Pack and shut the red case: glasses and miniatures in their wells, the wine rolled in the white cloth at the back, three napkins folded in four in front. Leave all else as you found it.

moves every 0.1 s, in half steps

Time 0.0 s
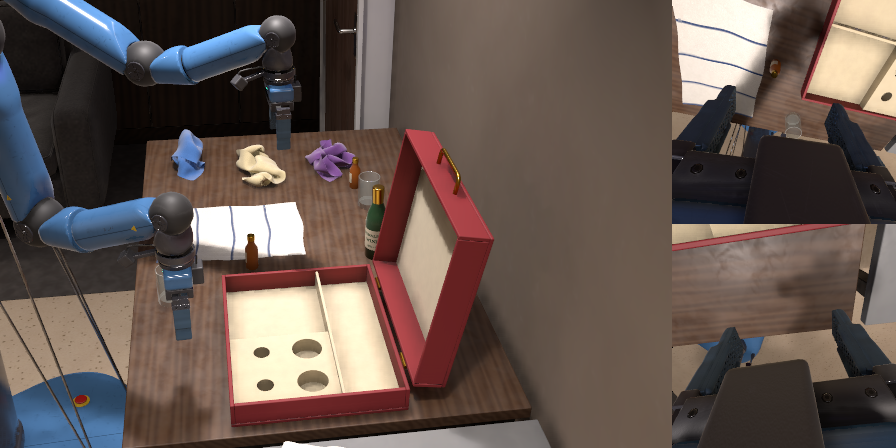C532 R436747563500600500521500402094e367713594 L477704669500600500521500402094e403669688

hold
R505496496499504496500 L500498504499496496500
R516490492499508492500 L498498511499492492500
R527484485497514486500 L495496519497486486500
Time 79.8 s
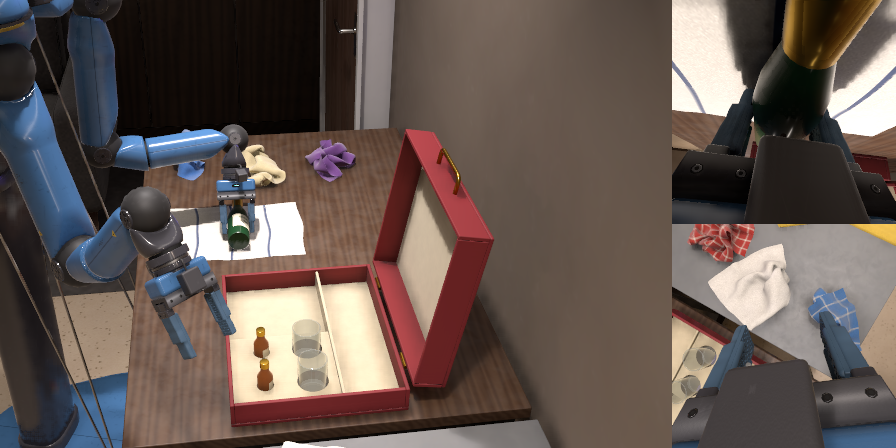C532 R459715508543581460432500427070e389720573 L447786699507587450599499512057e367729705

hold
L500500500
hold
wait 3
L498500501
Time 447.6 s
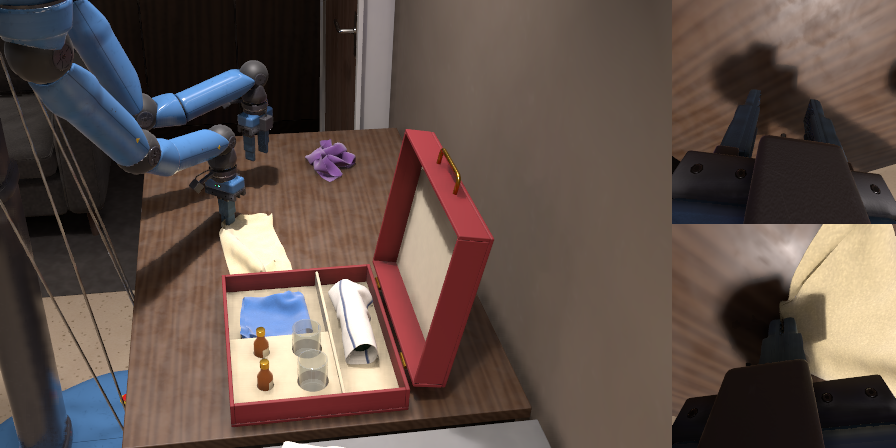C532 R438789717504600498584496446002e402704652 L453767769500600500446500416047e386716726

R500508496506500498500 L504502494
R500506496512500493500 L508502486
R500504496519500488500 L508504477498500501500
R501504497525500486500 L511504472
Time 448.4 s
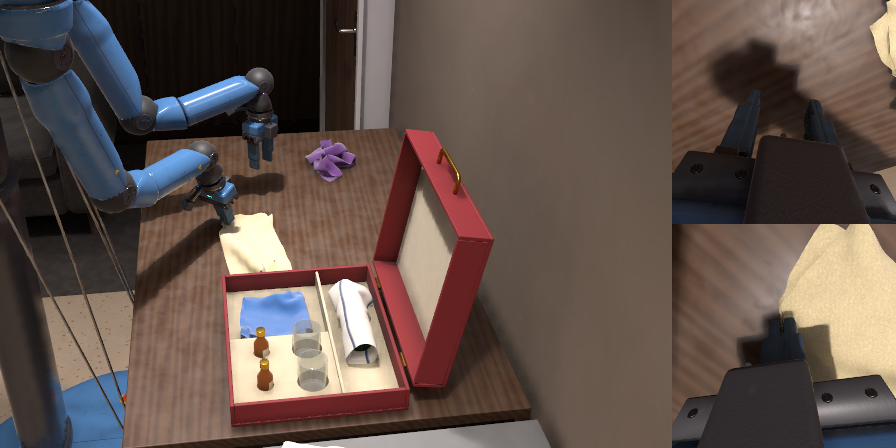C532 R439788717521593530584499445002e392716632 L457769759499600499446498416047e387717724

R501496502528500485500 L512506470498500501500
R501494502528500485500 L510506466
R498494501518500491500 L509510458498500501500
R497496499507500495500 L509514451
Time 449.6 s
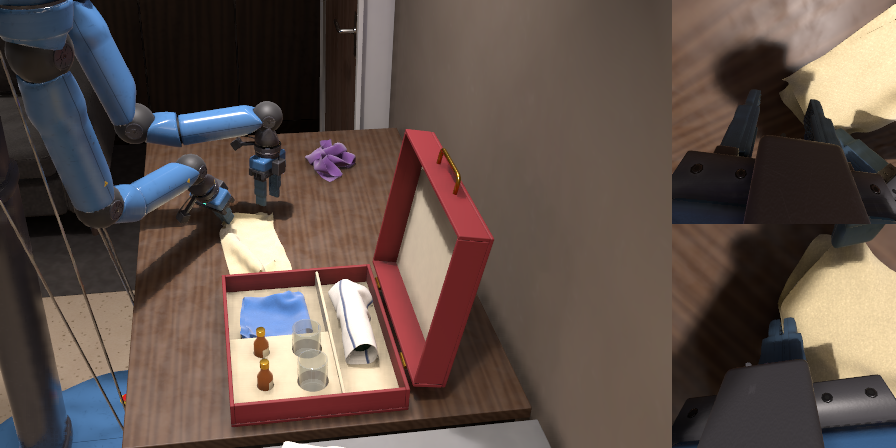C532 R439787718529585544584500445002e387720622 L464778727498600498446497416047e386718715

L502504484
hold
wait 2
L500500500
L498510501500496500500
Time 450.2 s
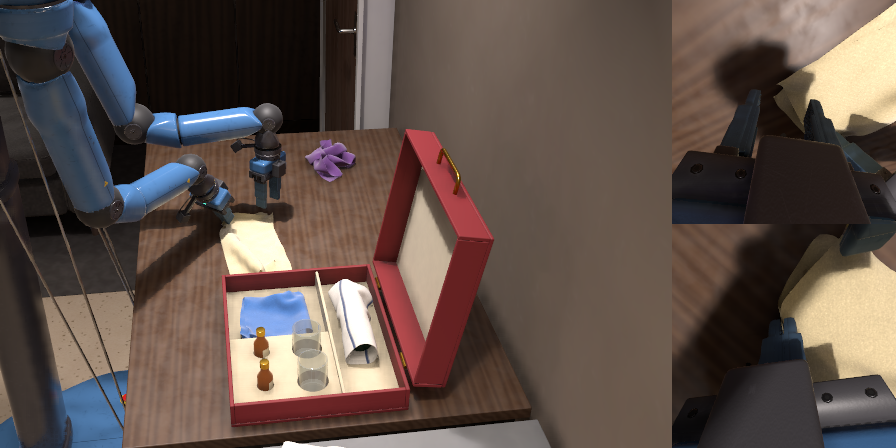C532 R439787718529585544584500445002e387720622 L464778725498600497446497416047e386718714

L494526500498488501500
L492538501498486501500
L496540501
L498532501500496500500
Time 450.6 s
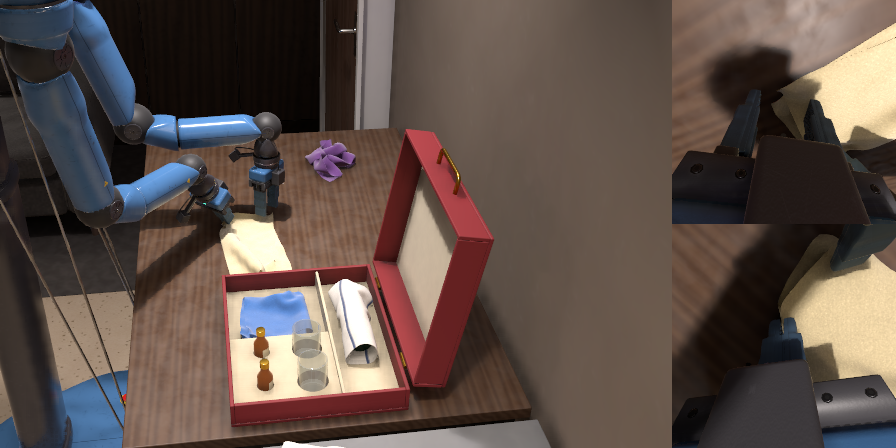C532 R439787718529585544584500445002e387720622 L463786726498600496453496412047e386718714

hold
L499502498
hold
hold
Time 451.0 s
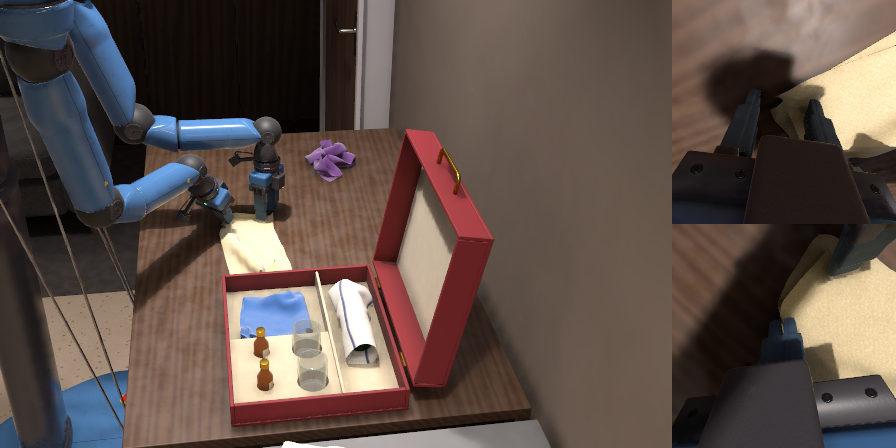C532 R439787718529585544584500445002e387720622 L463788726498600496454496411047e386718714

hold
L500504500
L500508500
L500510500
L500510500
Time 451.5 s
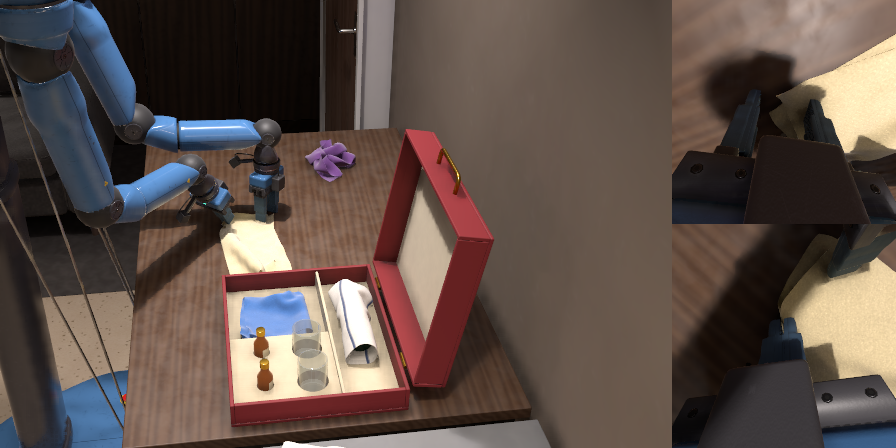C532 R439787718529585544584500445002e387720622 L463789726498600496454496412047e386718714

L500506500
L500506500
hold
hold
L499506498498500501497
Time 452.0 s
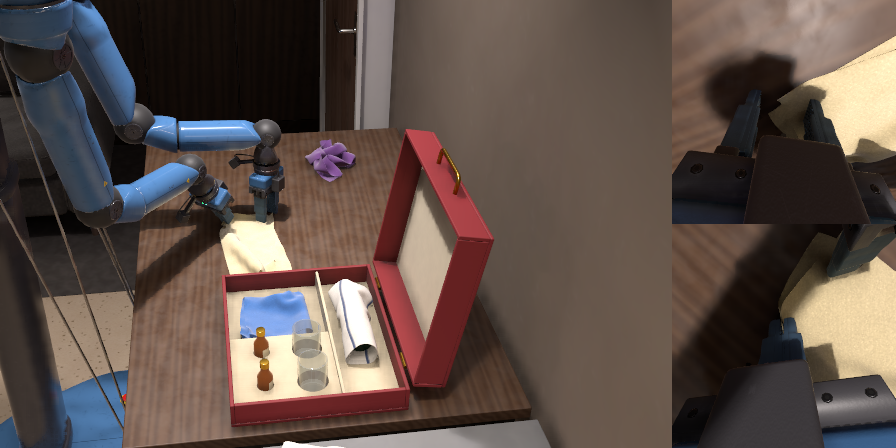C532 R438787717529585544584500445002e387720622 L463789726498600497454496411047e386718714

L499506496498500501493
L498508494
L495506493498500501492
L495506493
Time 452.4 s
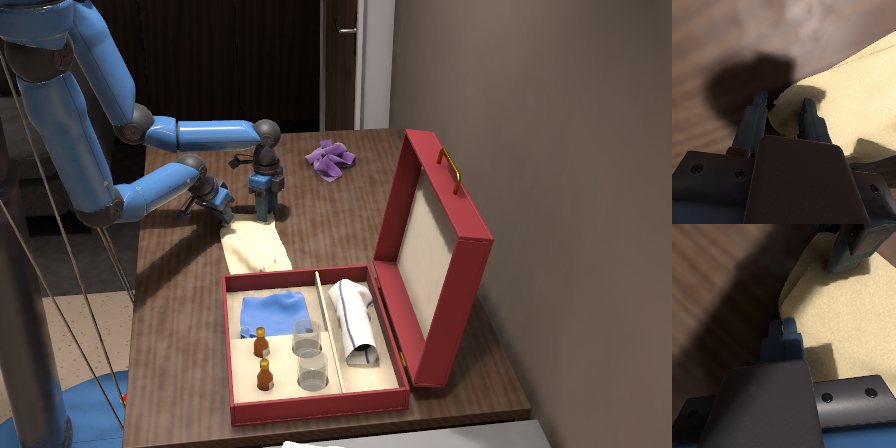C532 R439787718529585544584500445002e387720622 L463789725499600497454496411035e386718714

L495506493498500501495
L495506493
L496506495500500500496
L495506493
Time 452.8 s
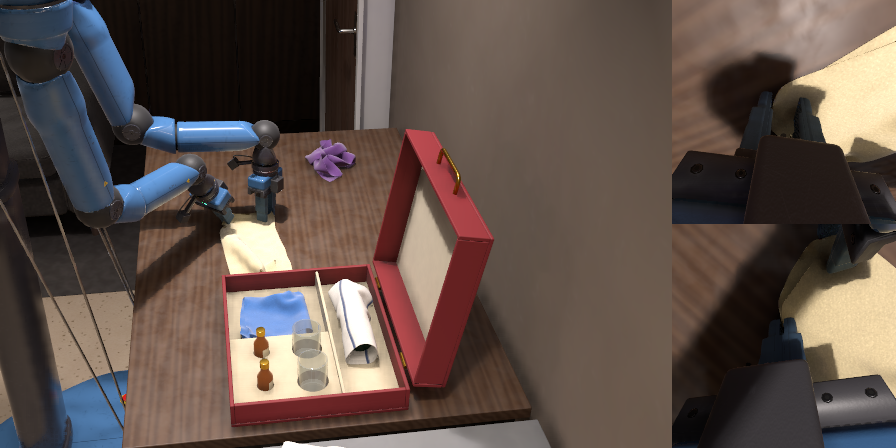C532 R439787718529585544584500445002e387720622 L462789724499600496454496412025e385718714

L496508495501500502495
L496508495
L497508497500500500496
L496508495
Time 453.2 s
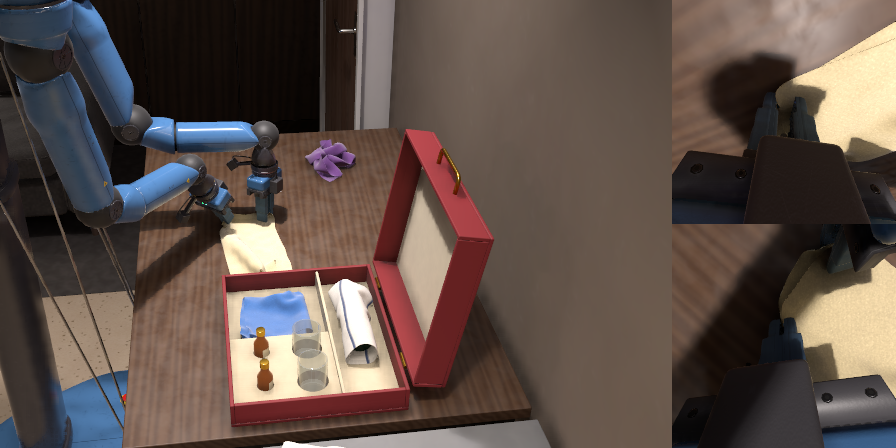C532 R439787717529585544584500445002e387720622 L462789723498600496453496412017e385718714

L497508497500500500495
L496508495
L497508497500500500496
L497508497
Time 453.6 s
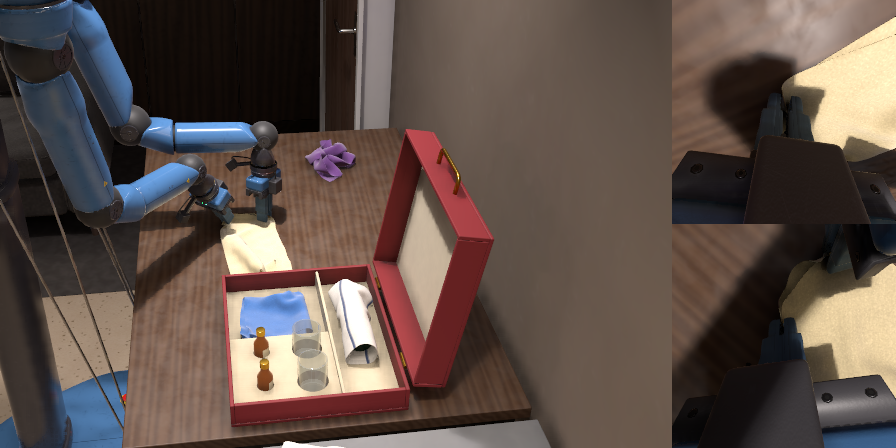C532 R439787717529585544584500445002e387720622 L461789722499600496453496412009e384719713

L497508497501500502497
L496508495
L496508495
L496508495500500500500
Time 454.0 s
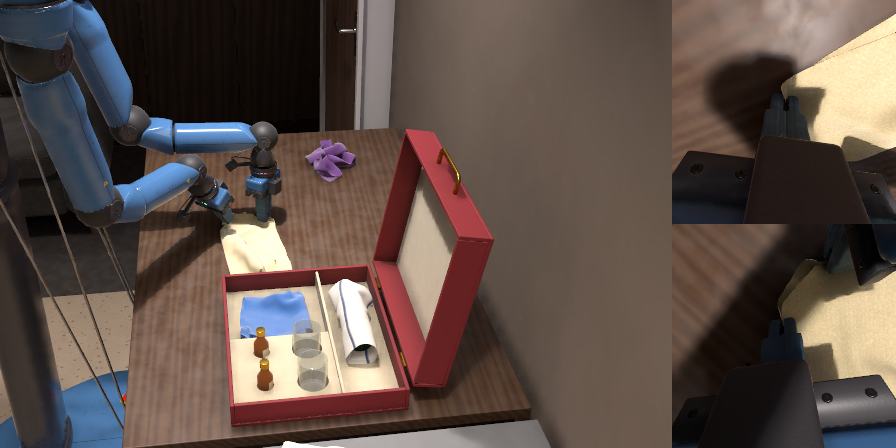C532 R439787718529585544584500445002e387720622 L461789721498600496453496412004e384719713

L496508495
hold
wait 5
R500498500 L495506498
R500486500e500486500 L495494498e497488499
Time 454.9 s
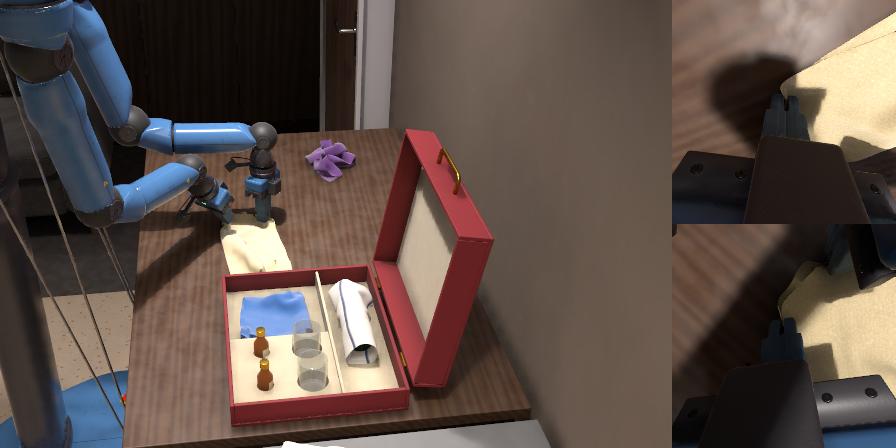C532 R438786718529585544584500445002e387720622 L461789721498600497453496412003e383719713

R500470500e500470500 L497478499e500470500
R500458500e500460500 L500462500500500500495e500460500
R500458500e500460500 L500458500e500458500
R500466500e500462500 L500464500e500462500
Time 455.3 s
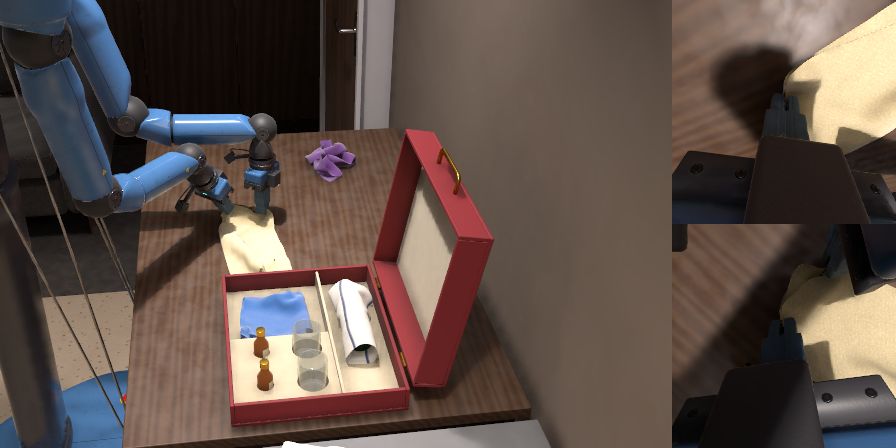C532 R439778718529585544584500445002e387712622 L460782721498600496453496412003e383711713

R500482500e500476500 L500480500e500476500
hold
hold
hold
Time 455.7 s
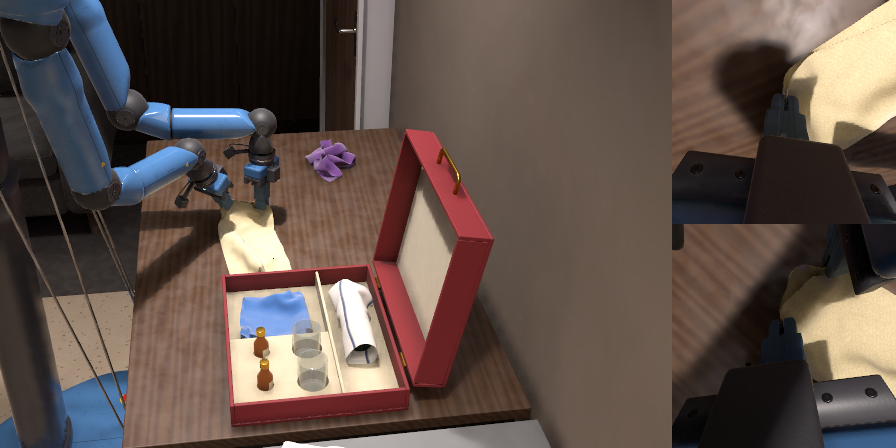C532 R439776718529585544584500445002e387709622 L460780721498600496453496412002e383708713

hold
hold
hold
R510488487498502494500 L509486495501492502500
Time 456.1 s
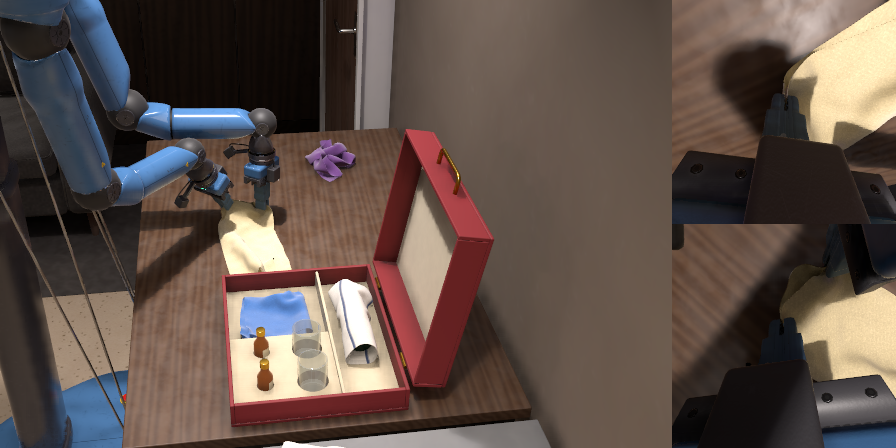C532 R439776717529585544584499445002e387709622 L460779721498600496454496411002e383708713

R524474474495508487500 L520468486499482503500
R533462459492512479500 L533452479500474504500
R539454452490514474500 L537442475500468506500
R542452447487516473500 L537440473498464507500
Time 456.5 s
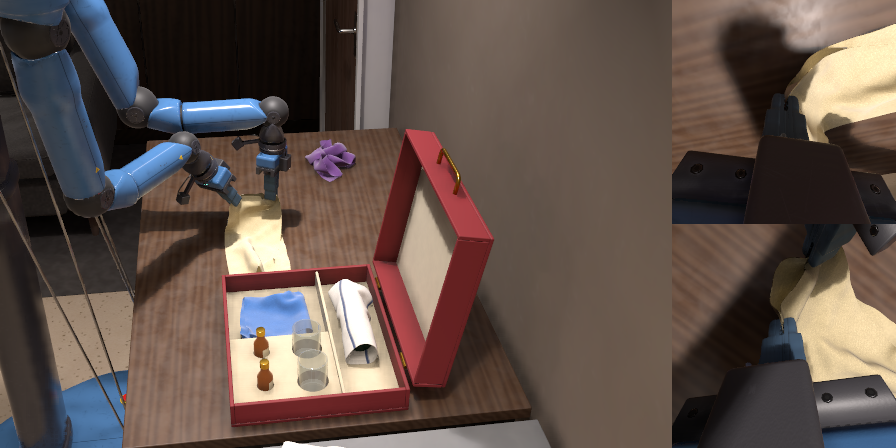C532 R447767708547581535577482439002e384710617 L468768716495600496474495404002e390706712

R541452450488516475500 L532442472498464507500
R530456456493506483500 L522450474496466506500
R522460462500494494500 L511456479494466502500
R515464462500488500500 L503462480494464500500
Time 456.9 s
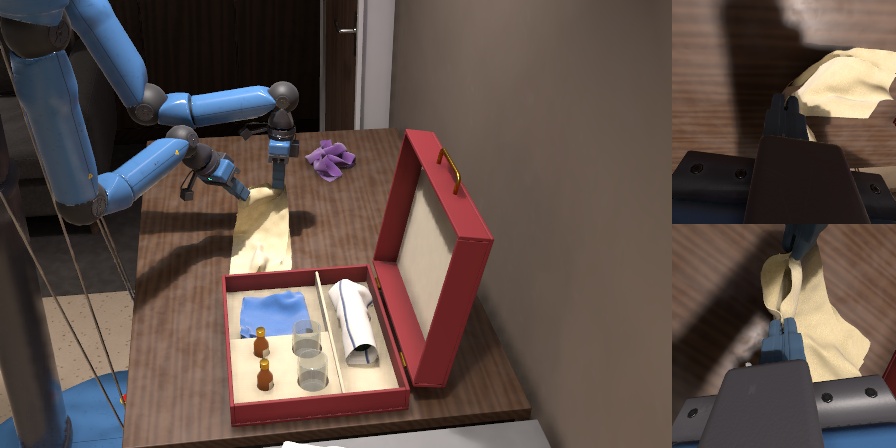C532 R453758698554578532574473438002e382711611 L472758711494599491501491400002e396704712

R512464463500488500500 L501464480492464501500
R512466465502488499500 L500466478492466501500
R512466465502488499500 L499466481494466500500
R513466467502488499500 L499466481494464500500
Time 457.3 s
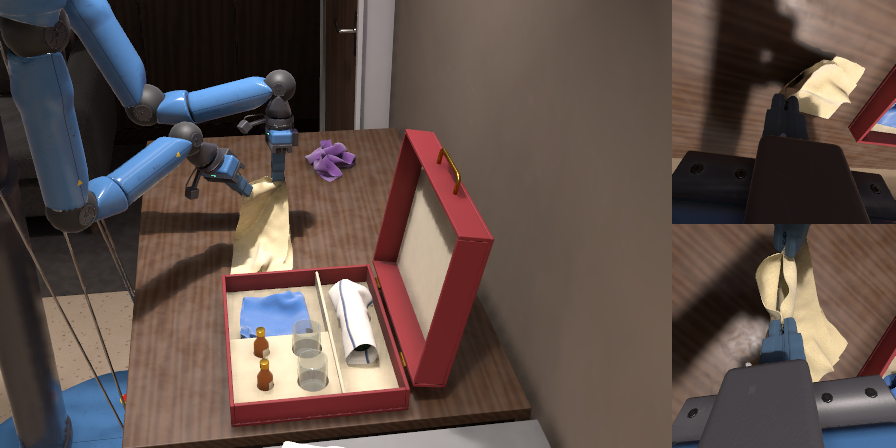C532 R455750691551577537580474445002e378711605 L472750706497599485528486405002e395705712

R513466467503488501500 L499466481492464501500
R512466465501488502500 L500466478492466501500
R510464464500486500500 L498466477492466501500
R509464462499486496500 L495464476491466499500
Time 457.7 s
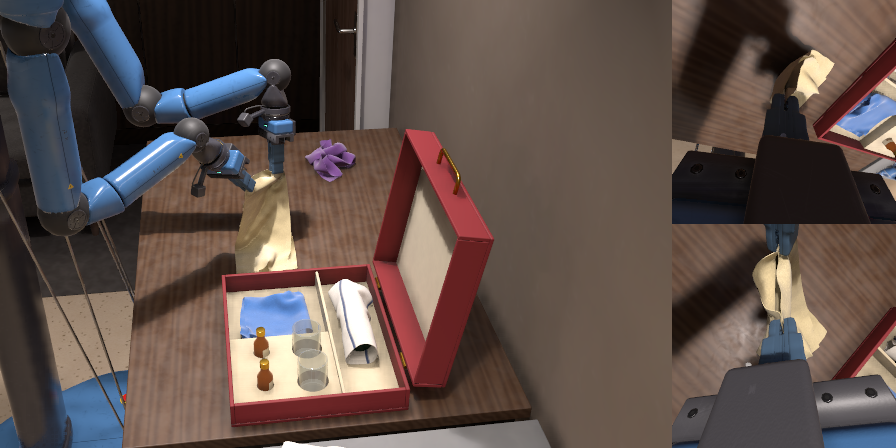C532 R458742683547577543585475454002e376711602 L471743702502598478552481417002e393705711

R508462460496488495500 L493462471488468496500
R506460459493488494500 L489460466487468494500
R505458457491486493500 L486458465484468493500
R504458455491486493500 L486458465484468493500
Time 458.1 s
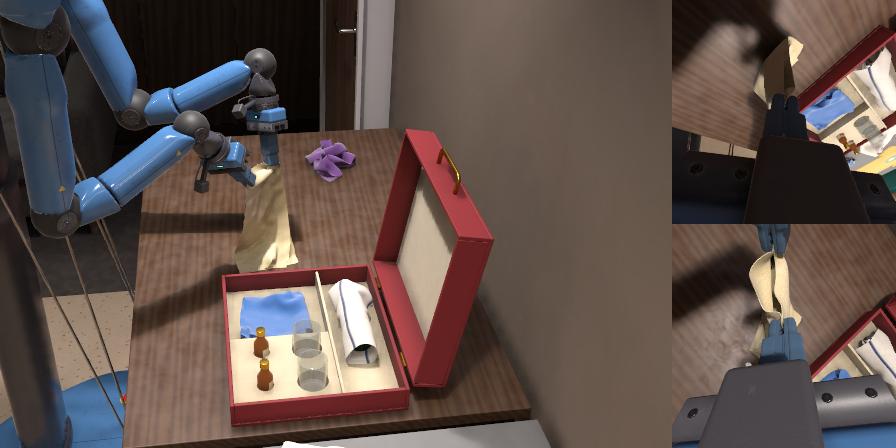C532 R459733673546577544588468464002e373711600 L469734694512595470569470434002e388707710

R504458455491488493500 L486458465484468493500
R505460457493488492500 L488458464484468493500
R507460457493486492500 L488458464485468495500
R504458455491486493500 L486458465487468494500
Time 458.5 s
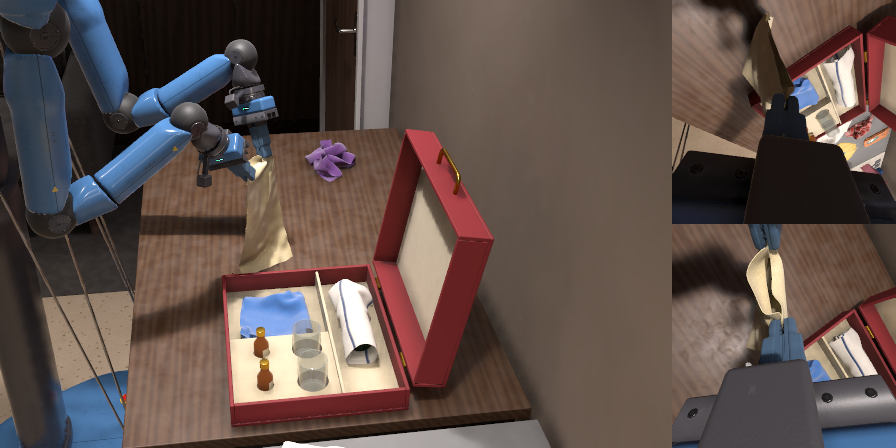C532 R460724664546577544589461476002e371711599 L466724686525590465581461457002e382709709

R504458455491486493500 L488458464486468492500
R504462449491488493500 L488464458486470492500
R505468442491490493500 L489468449487474494500
R504474432491490493500 L490472435489480494500
